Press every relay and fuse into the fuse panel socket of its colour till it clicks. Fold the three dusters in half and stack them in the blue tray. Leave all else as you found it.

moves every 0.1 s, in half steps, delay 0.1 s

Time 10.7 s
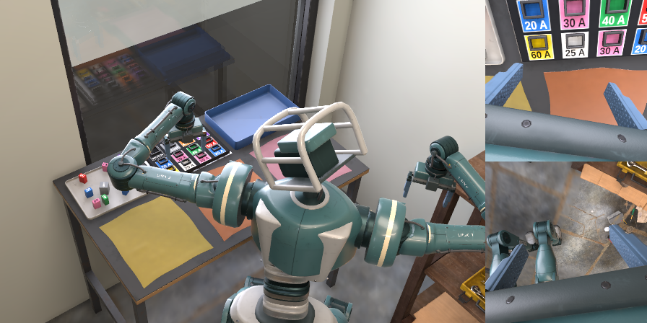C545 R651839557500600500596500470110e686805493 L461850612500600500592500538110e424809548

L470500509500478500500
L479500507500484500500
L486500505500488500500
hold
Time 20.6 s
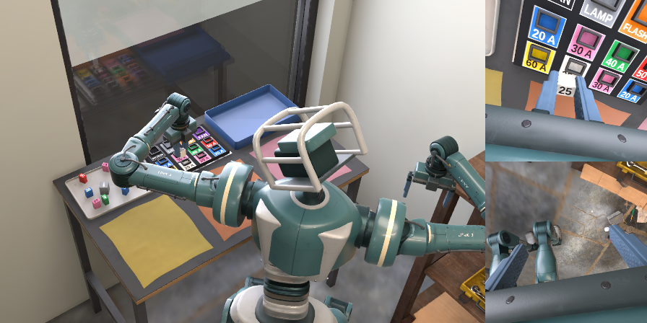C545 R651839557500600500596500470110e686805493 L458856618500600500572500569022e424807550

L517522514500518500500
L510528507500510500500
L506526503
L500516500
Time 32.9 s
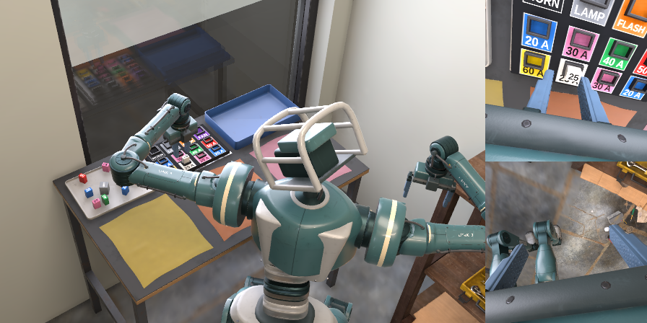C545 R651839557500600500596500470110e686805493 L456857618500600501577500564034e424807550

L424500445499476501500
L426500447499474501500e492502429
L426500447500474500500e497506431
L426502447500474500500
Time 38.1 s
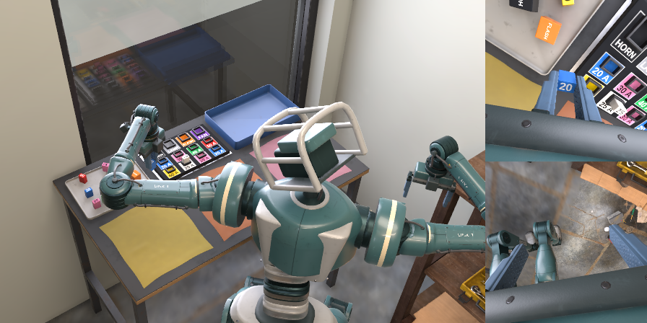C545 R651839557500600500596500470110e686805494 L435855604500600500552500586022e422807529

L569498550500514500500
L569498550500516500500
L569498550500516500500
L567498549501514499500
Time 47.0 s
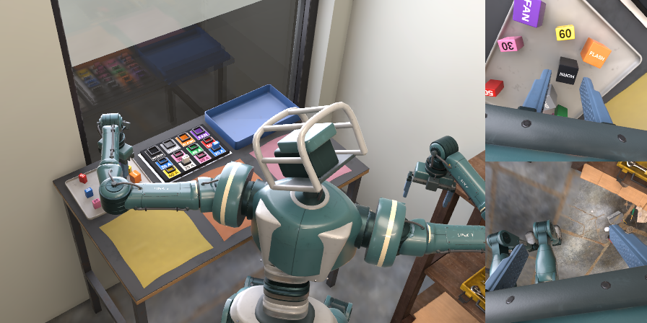C545 R651839557500600500596500470110e686805494 L407861597500600500587500450040e422806524

L501514499501502499500
L501518499
L501522499501502501500
L501524499
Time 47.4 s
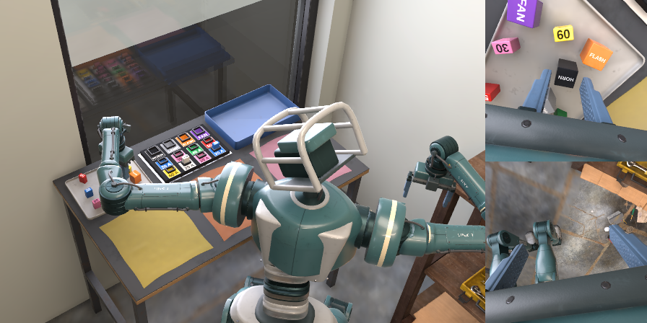C545 R651839557500600500596500470110e686805494 L407864597500600500586500449040e422807523

L500524500
L500520500
L500516500
L500512500
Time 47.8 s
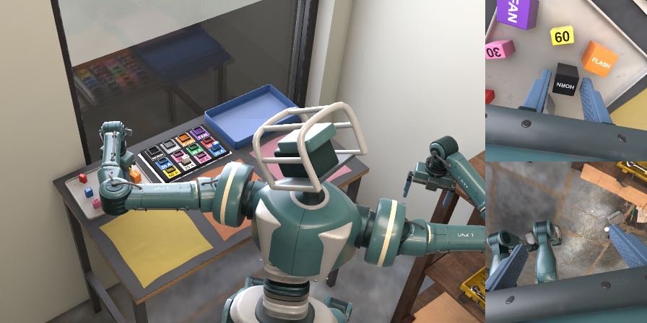C545 R651839557500600500596500470110e686805494 L407868597500600500586501449040e422807523

hold
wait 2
L500500500500500500460
hold
hold
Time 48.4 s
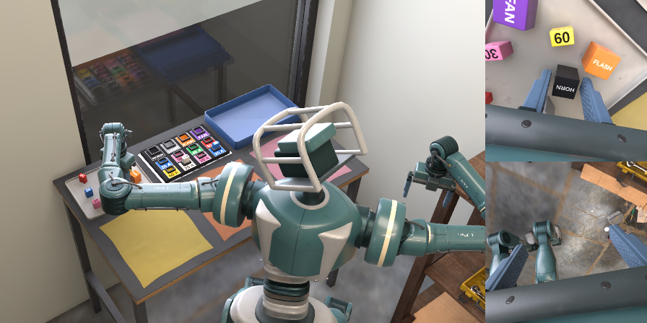C545 R651839557500600500596500470110e686805494 L407869597500600500586501449039e422807523

hold
hold
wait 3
L500488500
L499474499
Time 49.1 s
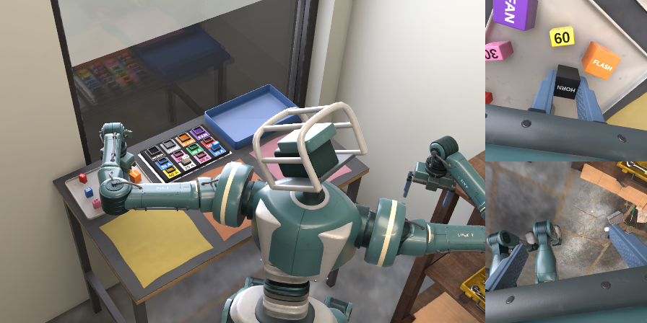C545 R651839557500600500596500470110e686805494 L407869597500600500586501449027e422807523

L499456499
L500446500500498500500
L507448510499490499500e498502513
L514458520499482499500
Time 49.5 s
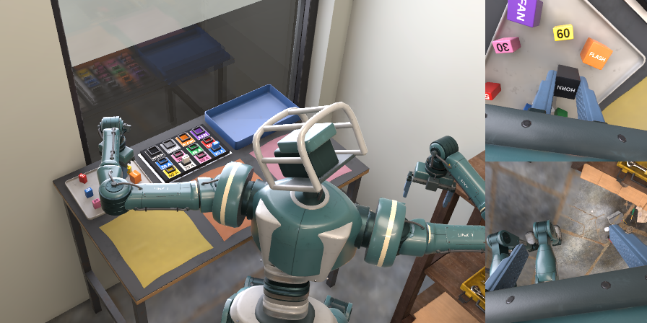C545 R651839557500600500596500470110e686805494 L407861597500600501586501449027e422806523

L518476527500476500500
L519490529500472500500
L519498529500472500500
L519500531500472500500
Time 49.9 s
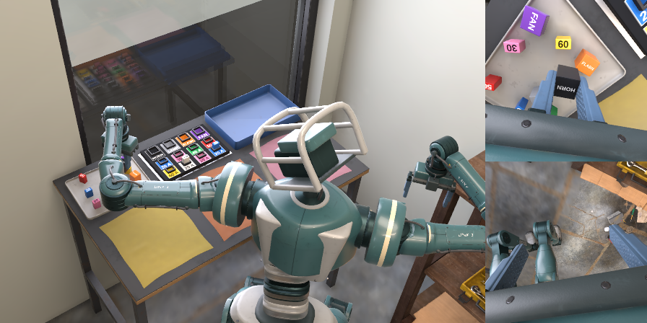C545 R651839557500600500596500470110e686805494 L410856602500600500593500464027e422806528

L519500531500472500500
L519498531500472500500
L521498530500472500500
L521498530500472500500
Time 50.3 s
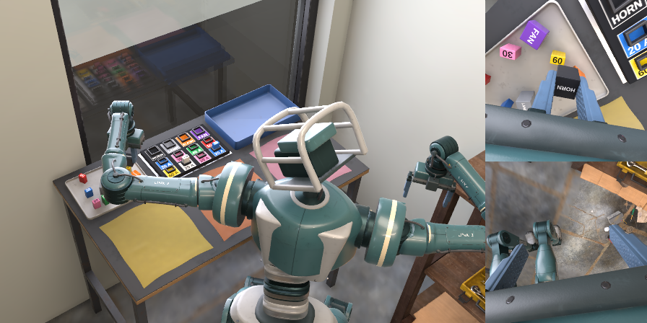C545 R651839557500600500596500470110e686805494 L414855608500600500599500484027e422806534

L519498531500472500500
L519498531500472500500
L521498530500472500500
L521498530500470500500
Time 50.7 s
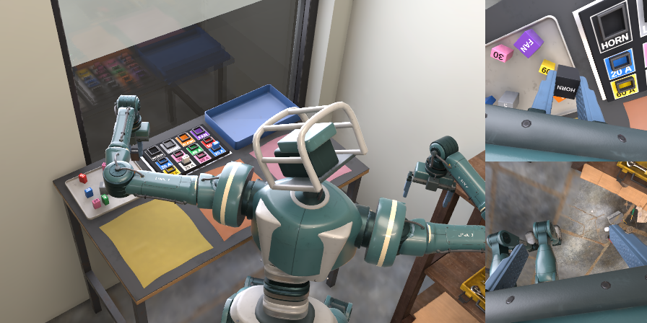C545 R651839557500600500596500470110e686805494 L418855615500600500600500504027e422806540

L518500530500470500500
L519500531501472499500
L521498530501472499500
L521498530500472500500
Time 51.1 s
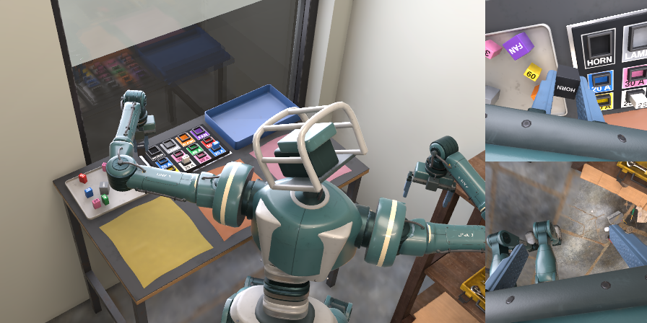C545 R651839557500600500596500470110e686805494 L423855621500600500597500526027e423806546

L521498530500472500500
L519498531499472499500
L519498531499472499500
L519502529500472500500
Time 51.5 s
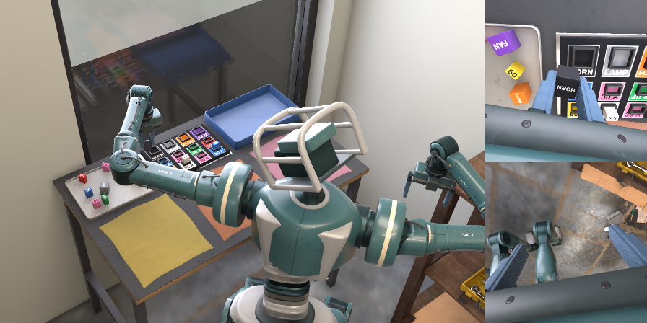C545 R651839557500600500596500470110e686805494 L427855628500600500589500545027e425807553

L517516526501476501500
L512530519500482500500
L507534510
L503528503
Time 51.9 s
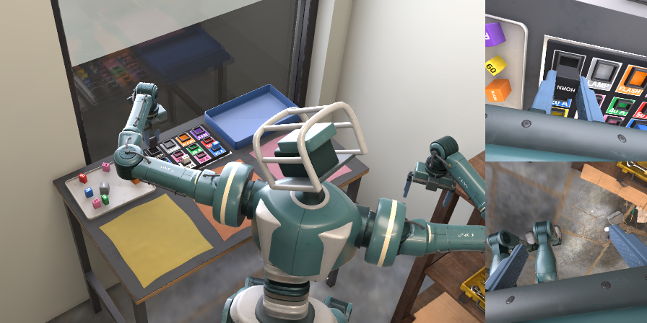C545 R651839557500600500596500470110e686805493 L430858633500600500580500560027e427807558

L500516500
hold
hold
hold
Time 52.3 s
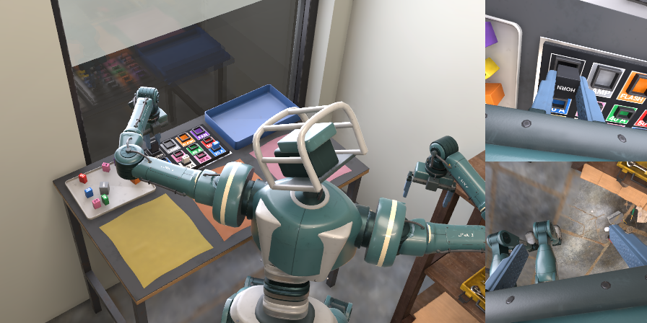C545 R651839557500600500596500470110e686805494 L431862633500600500580500560027e427807558

L499502501
L499504501
L499506501
L499504501
hold
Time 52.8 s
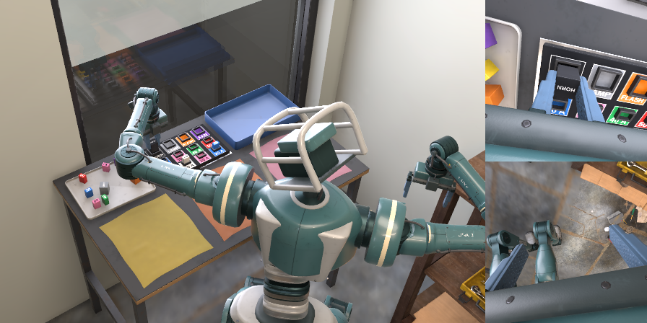C545 R651839557500600500596500470110e686805494 L430863634500600500580500560027e427807558

L500502500
hold
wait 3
L499502499
L499506499
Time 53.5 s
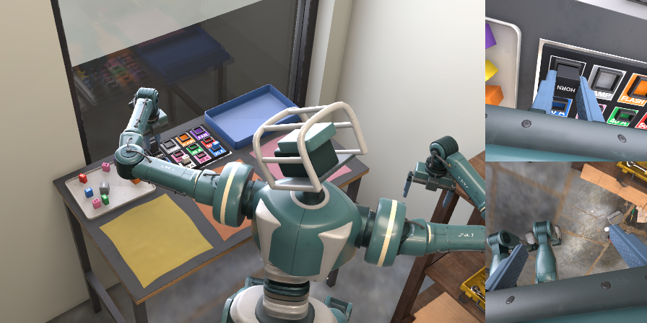C545 R651839557500600500596500470110e686805494 L430863634500600500580500560027e427808559

L501508499
L501508501
L500512500
L500514500
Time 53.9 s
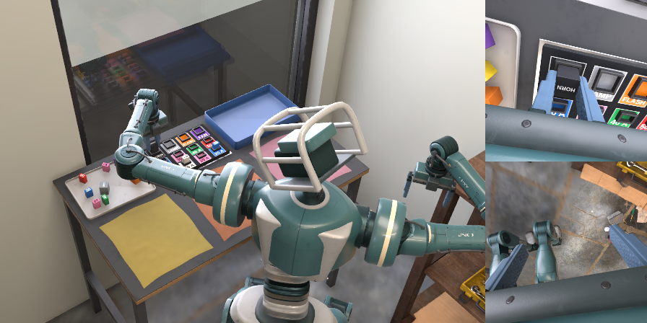C545 R651839557500600500596500470110e686805494 L430864634500600500580500560027e427808558

L500514500
L500516500
L500518500
L500522500
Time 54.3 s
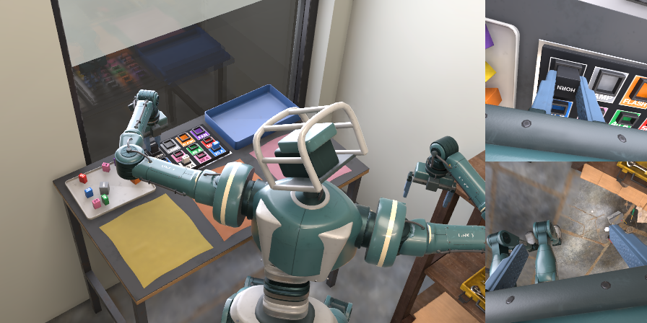C545 R651839557500600500596500470110e686805494 L430865634500600500580500560027e427808558

L500518500
L500518500
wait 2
L500514500
L500510500
L500506500
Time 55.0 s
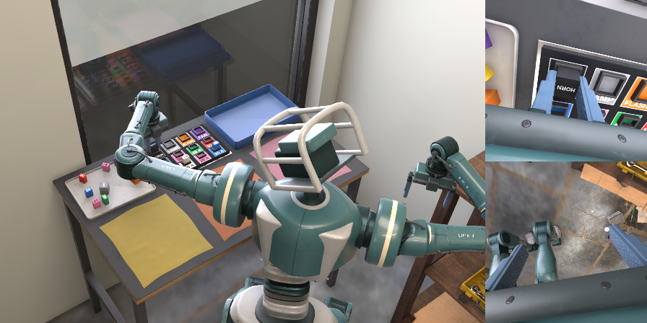C545 R651839557500600500596500470110e686805493 L430866634500600500580500560027e427808558

L500502500
L500498500
L500494500
hold
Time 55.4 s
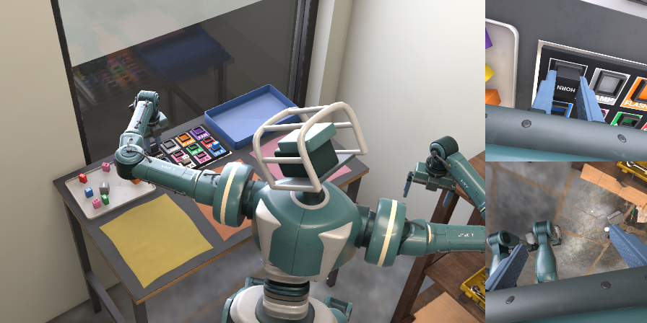C545 R651839557500600500596500470110e686805494 L430866634500600500580500560027e427808558

L500494500
hold
hold
L500498500
hold
hold
hold
L500500500
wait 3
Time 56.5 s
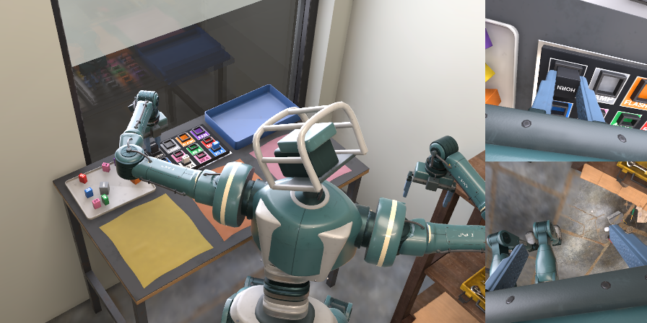C545 R651839557500600500596500470110e686805494 L430866634500600500580500560027e427808558

L500500500500500500513
hold
hold
hold
hold
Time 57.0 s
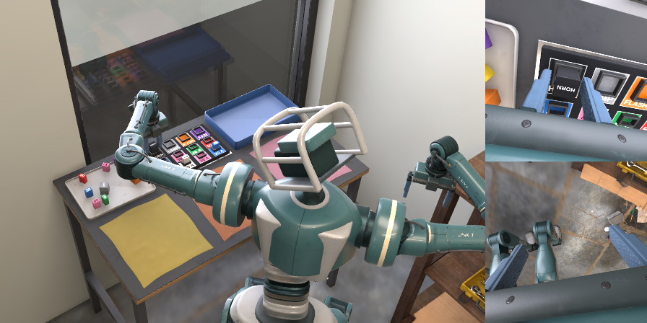C545 R651839557500600500596500470110e686805494 L430866634501600500580500560040e427808558

hold
L500484500
L499468499
L496452496500502500500
L489448491500508500500
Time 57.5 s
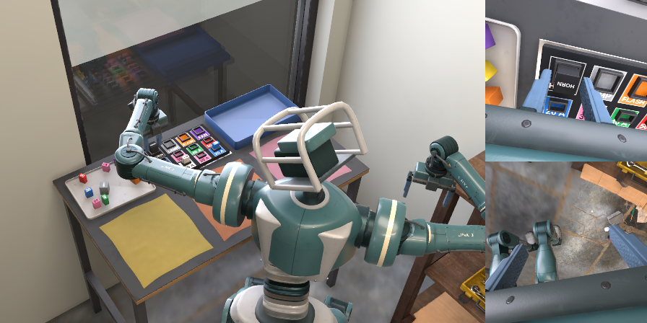C545 R651839557500600500596500470110e686805494 L430863634500600500580500560040e427807558

L475464486500516500500
L461484480500524500500
L454496475500530500500
L454500472500532500497
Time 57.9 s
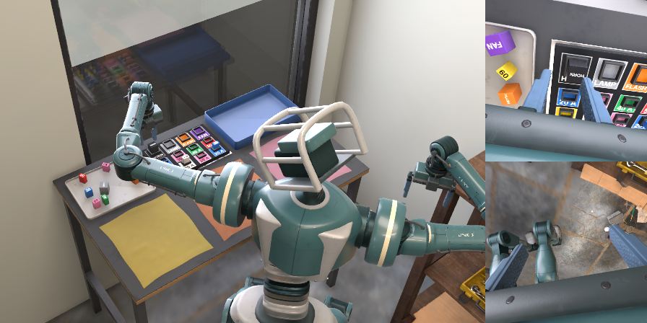C545 R651839557500600500596500470110e686805494 L425855631501600500586500551040e426807556

L455500474501530501500
L454500475501530501500
L454500475500530500500
L454502475500530500500
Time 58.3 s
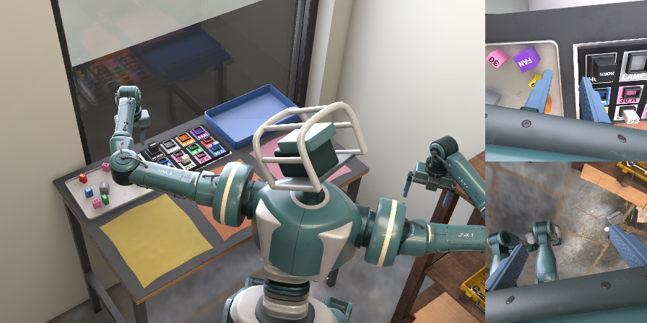C545 R651839557500600500596500470110e686805494 L415855625500600500595500531037e424806551

L454502475500530500500
L454500475500530500500
L454500475500530500500
L455500474500530503500
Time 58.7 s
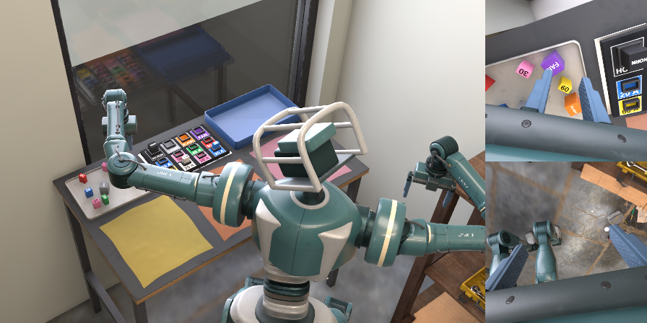C545 R651839557500600500596500470110e686805493 L406855620501600500600499509037e424805547

L455500474500530503500
L454502475501530501500
L456508478500526500500
L466514483500522500500
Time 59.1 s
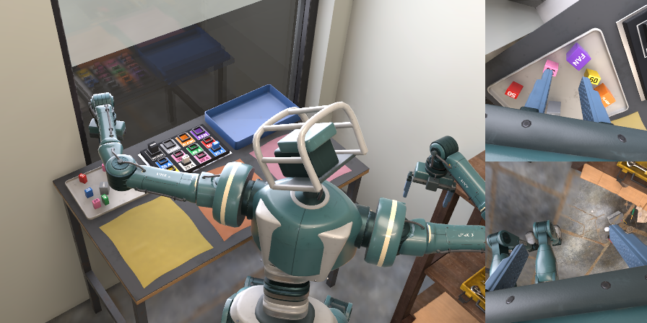C545 R651839557500600500596500470110e686805493 L396855615500600500599500487037e423805544

L480522491500514500500
L492526494
L499518499
hold
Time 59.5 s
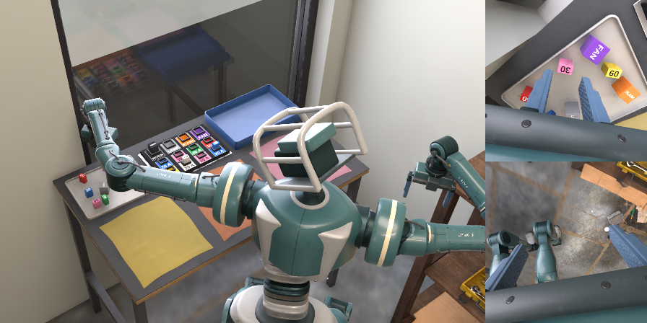C545 R651839557500600500596500470110e686805493 L391859612500600500597500477037e423805544

hold
L500504500
L499510501
L499516501
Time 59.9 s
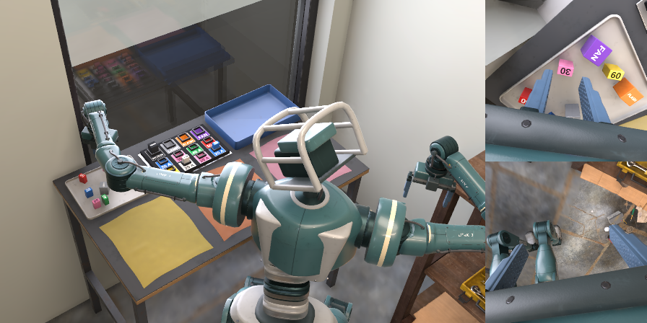C545 R651839557500600500596500470110e686805493 L391860612500600500597500477037e423805544

L500520503
L501524501
L500526500
L500526500
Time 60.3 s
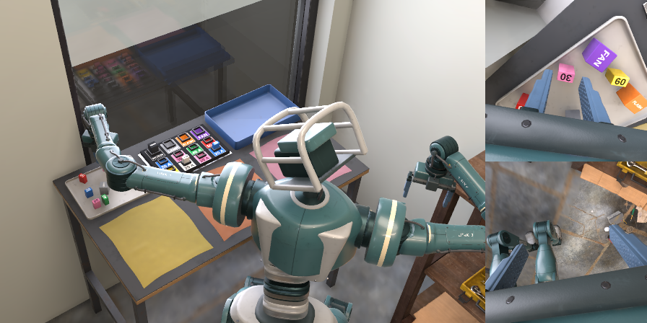C545 R651839557500600500596500470110e686805494 L391865612500600500597500477037e423805544

L500524500
L500518500
L500512500
hold
